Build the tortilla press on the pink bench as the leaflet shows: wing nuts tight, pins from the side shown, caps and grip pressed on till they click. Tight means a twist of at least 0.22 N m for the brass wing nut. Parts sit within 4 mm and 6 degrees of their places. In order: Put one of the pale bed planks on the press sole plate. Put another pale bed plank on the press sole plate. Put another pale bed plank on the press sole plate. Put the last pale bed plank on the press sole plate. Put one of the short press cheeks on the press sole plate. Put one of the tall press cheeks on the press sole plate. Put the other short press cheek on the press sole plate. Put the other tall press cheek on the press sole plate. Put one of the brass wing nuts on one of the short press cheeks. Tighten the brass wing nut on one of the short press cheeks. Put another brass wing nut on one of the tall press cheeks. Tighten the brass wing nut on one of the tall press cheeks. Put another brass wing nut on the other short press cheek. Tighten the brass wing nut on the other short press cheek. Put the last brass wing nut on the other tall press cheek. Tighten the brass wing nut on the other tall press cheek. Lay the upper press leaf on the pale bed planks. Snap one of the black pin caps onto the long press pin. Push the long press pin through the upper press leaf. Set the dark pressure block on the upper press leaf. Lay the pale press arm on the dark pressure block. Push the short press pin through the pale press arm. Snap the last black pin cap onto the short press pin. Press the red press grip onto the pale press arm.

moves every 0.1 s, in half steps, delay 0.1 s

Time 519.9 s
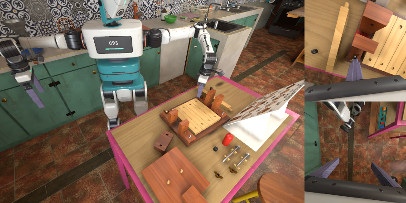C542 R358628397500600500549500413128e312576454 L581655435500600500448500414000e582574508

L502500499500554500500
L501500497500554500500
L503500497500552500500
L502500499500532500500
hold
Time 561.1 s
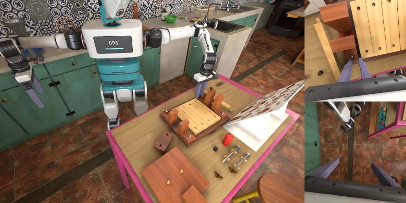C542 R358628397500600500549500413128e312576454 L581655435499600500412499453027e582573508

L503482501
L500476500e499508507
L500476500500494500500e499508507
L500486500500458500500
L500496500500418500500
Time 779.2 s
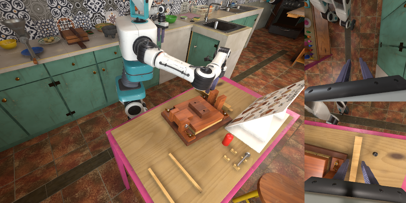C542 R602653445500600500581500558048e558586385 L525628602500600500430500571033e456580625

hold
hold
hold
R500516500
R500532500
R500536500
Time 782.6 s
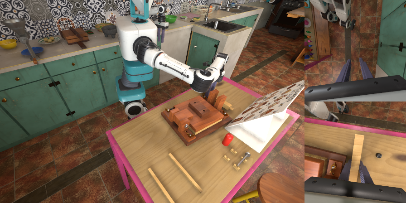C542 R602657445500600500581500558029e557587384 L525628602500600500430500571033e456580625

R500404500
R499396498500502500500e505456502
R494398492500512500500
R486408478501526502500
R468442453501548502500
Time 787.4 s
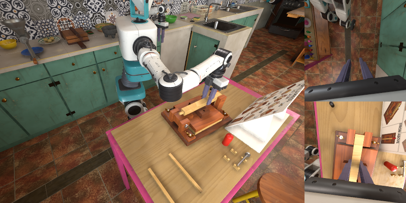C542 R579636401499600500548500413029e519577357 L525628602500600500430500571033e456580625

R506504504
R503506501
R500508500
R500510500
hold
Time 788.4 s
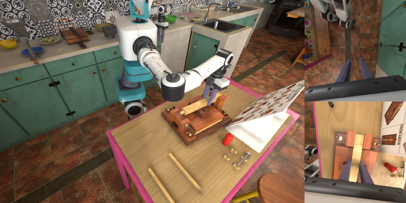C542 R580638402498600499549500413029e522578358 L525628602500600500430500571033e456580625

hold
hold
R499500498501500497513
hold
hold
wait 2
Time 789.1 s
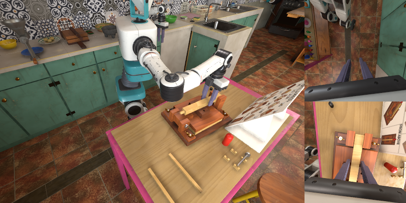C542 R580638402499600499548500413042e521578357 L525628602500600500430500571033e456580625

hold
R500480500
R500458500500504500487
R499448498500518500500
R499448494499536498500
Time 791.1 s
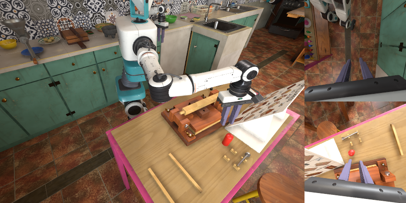C542 R591632358509599493400508496029e511576355 L525628602500600500430500571033e456580625

R548518455504572489500
R550518456506574489500
R551518457506574489500
R555518460503572488500
R560520462504566489500
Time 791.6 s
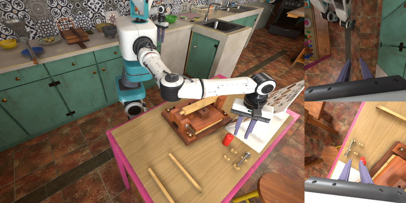C542 R604637345512599490423515562029e520578357 L525628602500600500430500571033e456580625

R570530460503540492500
R571542462
R549554476
R522560490497500499500
R507548497e504506505
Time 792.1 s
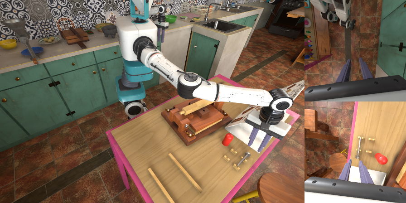C542 R620648336513599489442516580029e538582366 L525628602500600500430500571033e456580625

R502528499
R500512500
R500506500
hold
hold
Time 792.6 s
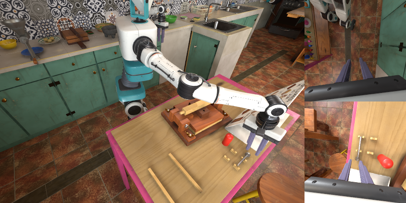C542 R620654336514598489442517579029e539583367 L525628602500600500430500571033e456580625

hold
R501516502
R501530502
R501534502
R501530502
R500528500
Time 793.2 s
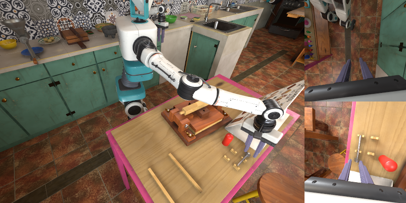C542 R620660337514598489442517579029e540585367 L525628602500600500430500571033e456580625

R500524500500502500500
R500514500
R500504500500500500500
hold
R500502500500500500471
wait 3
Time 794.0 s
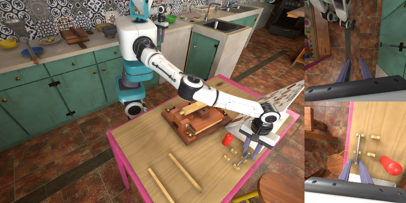C542 R620664337513598489442517580029e541586368 L525628602500600500430500571033e456580625

hold
hold
hold
hold
R500480500
R500458500
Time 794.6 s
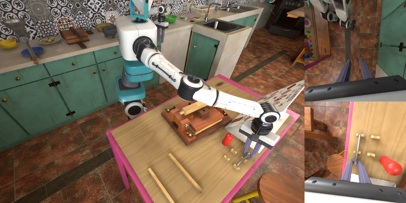C542 R620664337513598488442517580021e541586368 L525628602500600500430500571033e456580625

R499438498
R500426500
R500414500
R499404498
R497400499
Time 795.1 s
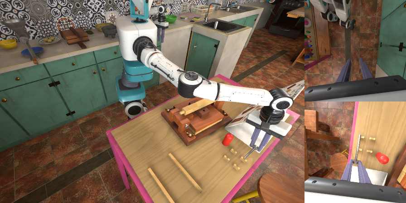C542 R620644336514598489442517580021e539581366 L525628602500600500430500571033e456580625

R495404504499498503500
R486422524499488503500
R475446546498476505500
R462472563499468507500
R457492576501466508500
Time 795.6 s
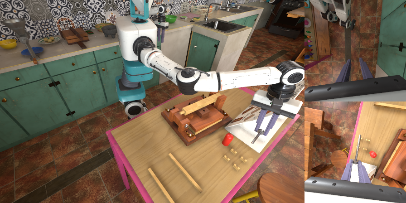C542 R616623343513599489432517572021e537576365 L525628602500600500430500571033e456580625

R453502580501466508500
R453502582501464508500
R453502582502464510500
R453502582502464510500
R453504582503464507500
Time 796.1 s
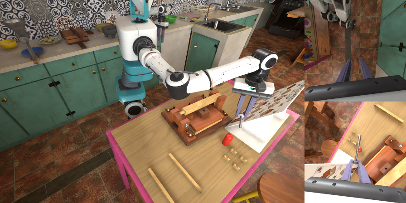C542 R604622365509599492412512545021e527577360 L525628602500600500430500571033e456580625

R453504582503464507500
R453502582503464507500
R453502582503464507500
R453502582503464507500
R453502582503464507500
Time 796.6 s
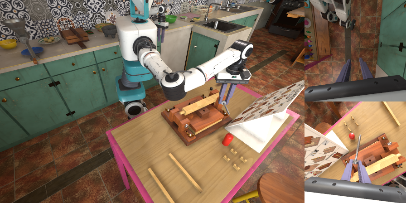C542 R591623387506600495401506513021e522577358 L525628602500600500430500571033e456580625

R452502583503464507500
R453502580505466506500
R456502574504468505500
R463502565504472505500
R472502550502478505500
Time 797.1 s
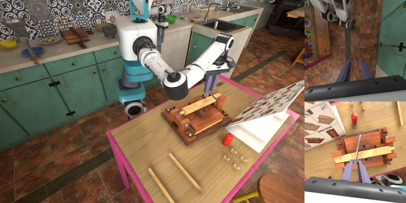C542 R579623408503600499402502482021e524577359 L525628602500600500430500571033e456580625

R481500535502486504500
R490500517503492501500
hold
hold
hold
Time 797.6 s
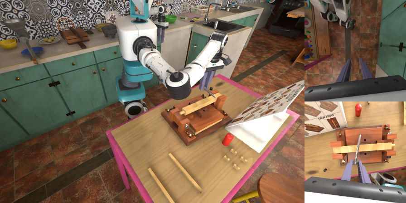C542 R575623414501600501404501472021e527577360 L525628602500600500430500571033e456580625

B500500499
R500500500 B500500491
B500500475
R499500498 L502500499 B500500458
B500500446
R499500498 L501500497 B500500438
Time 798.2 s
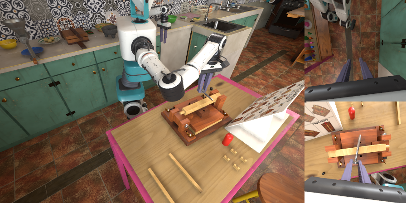C542 R570623406501600501402501479021e518577356 L533628598500600500435500576033e466580625

B500500436
B500500439
R500500500498502501500 B500500448
B500500462
B500500479
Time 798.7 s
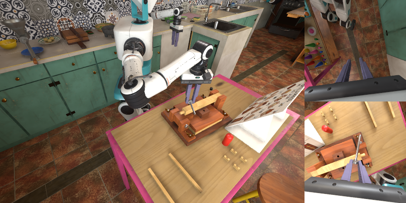C542 R549623385501600500400501503021e486577348 L557628580500600500454500589033e498580622

R501498502 L499500503
R501498502500498500500
hold
hold
R500500500
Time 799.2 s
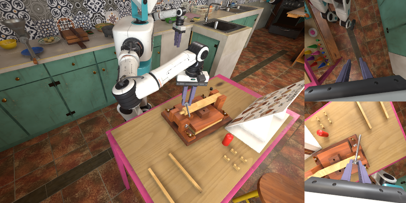C542 R545623382501600500400501506021e482577348 L560628577500600500457500590033e503580621

hold
hold
L511506475496492500503
L526512449491484500500
L537518426485478500500
L542520413482474499500
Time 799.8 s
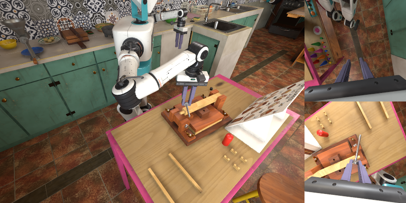C542 R545623382501600500400501506021e482577348 L565630567500600493448506585036e510584619

L545522405480472500500
L546522403479470503500
L548524402479470503500
L548524402479470503500
L548522402478470505500
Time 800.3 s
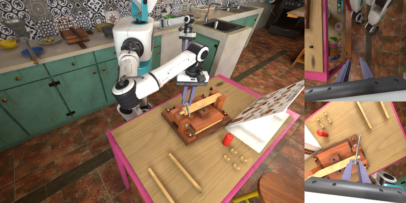C542 R545623382501600500400501506021e482577348 L577636543502597477428517567036e524591611

L548520402478470505500
L548520402479472507500e546524455
L548522402479472507500
L548520402479472507500
L548522402478472510500
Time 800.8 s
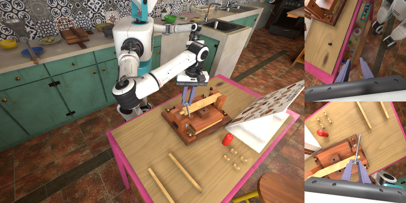C542 R545623382501600500400501506021e482577348 L590642515503591459411521541036e538599598

L549522404479472512500
L549520404479474512500
L549518404479474512500
L549520404479474512500
L550520406477474512500
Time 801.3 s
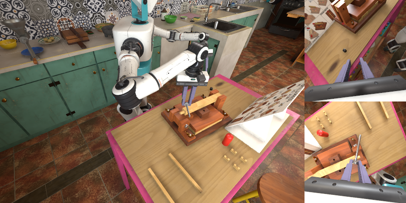C542 R545623382501600500400501506021e482577348 L603648488504582443402514514036e548608581

L549520408478476514500
L542516418482478513500
L535514432485482511500e511508447
L526510455488488508500e509502465
L515504476493492503500e503502481
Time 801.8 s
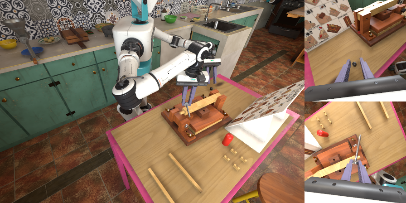C542 R545623382501600500400501506021e482577348 L613653466505572431400501493036e553613562

L509500490
L505500496
hold
hold
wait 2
L501514502498500501500
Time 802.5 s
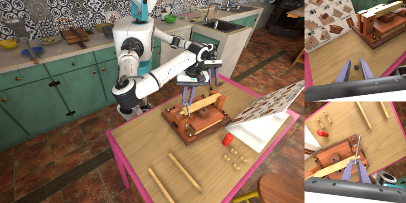C542 R545623382501600500400501506021e482577348 L615653464507571430400500491036e553613559

L502530504
L501534502
L500530500
L500526500
L500524500
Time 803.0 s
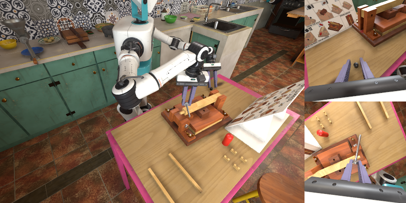C542 R545623382501600500400501506021e482577348 L615659464506570429400500491036e552616558

L500514500
hold
hold
L501500502500498500463
hold
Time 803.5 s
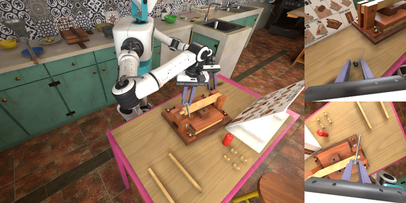C542 R545623382501600500400501506021e482577348 L615663464506570429400500491036e551617557

hold
hold
hold
hold
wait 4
R513500499499482498500 L499480498501504497500
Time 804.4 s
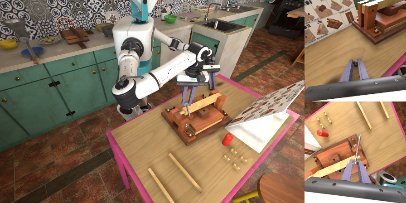C542 R545623382501600500400501506021e482577348 L616663464507570429400500490018e551617558

R528500499498464496500 L497460497503508492500
R542500496498450496500 L494458492505520476500
R550498495496438495500 L488470483504532461500
R553498496496432495500 L485476476506542449500
R555500495495430494500 L481478471509546446500
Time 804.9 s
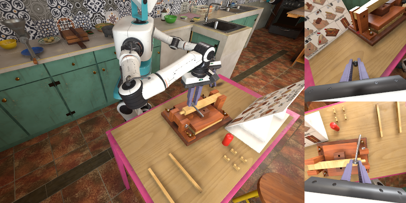C542 R554623382503600500405503469021e488578348 L614655462509571430402518505018e552615559

R557500494493428494500 L477480469510548445500e506488504
R557500496493428494500 L476482467511548442500
R556498497493428494500 L476484467512548444500
R555498495491428495500 L474484466513548446500
R557500494491428495500 L474484466515550445500
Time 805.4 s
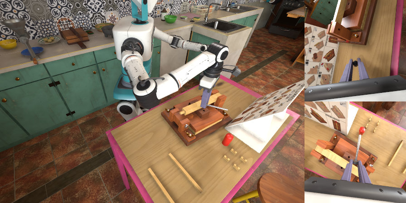C542 R569623381508600499446503416021e499579351 L608649453516571432436560548018e553613560

R557500496491428495500e534494511 L476486467515548445500
R555500495489428494500 L476486467517548444500
R555498495489430494500 L475486468519548445500
R555498495489430496500 L476484465519548445500
R556498497488428497500 L476484465519548445500e515470485
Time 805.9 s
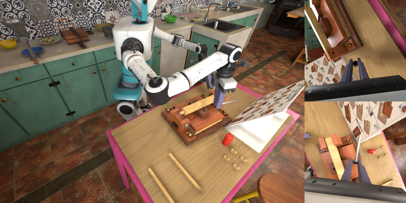C542 R585623379513599497511495401021e509579355 L601645444523572434502567574018e556609557

R556500497487428495500 L476484467520548447500
R556500497487430495500 L476486467523548448500
R557500494485430496500 L474486466523548448500
R557502494483428497500 L477486469524546450500
R555506495483430497500 L479486472522540455500
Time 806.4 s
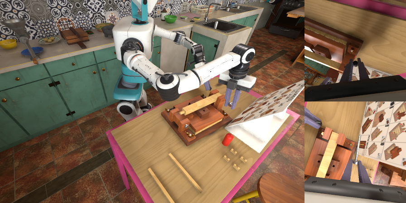C542 R600623378518598496571484431021e519579360 L594641435530571436564534568018e559601551

R553512496484430498500 L483490477519534463500
R550518495484430498500 L489494485513524475500
R549524496481430497500 L493496490507514486500
R542534496481430497500 L496498495504506494500
R534538498481432497500 L499498498501502497500
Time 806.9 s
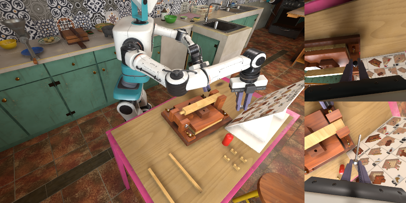C542 R614627377523597494597477493021e527579367 L591639429534571438587502550018e561595546

R522538499484442498500
R511534500486454498500
R504524500490468498500
R502512499496480500500
R500506500498490501500
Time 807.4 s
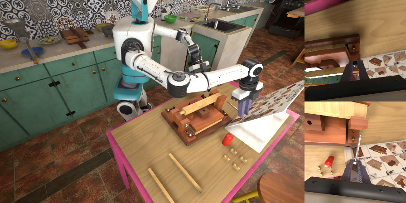C542 R620636376527596493588478543021e528582368 L590639429534571438587500549018e561594545

hold
hold
R500500500500500500500
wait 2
R498500501
R495498504
R494498507500498500500
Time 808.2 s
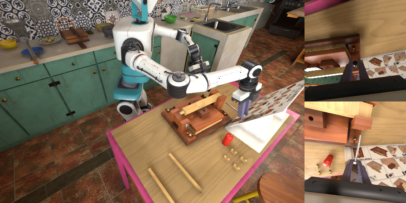C542 R620637376527596493585479548021e528583367 L590639429534571438587501549018e561594545

R492500508
R492500506
R494500507
R496500506
R498500505
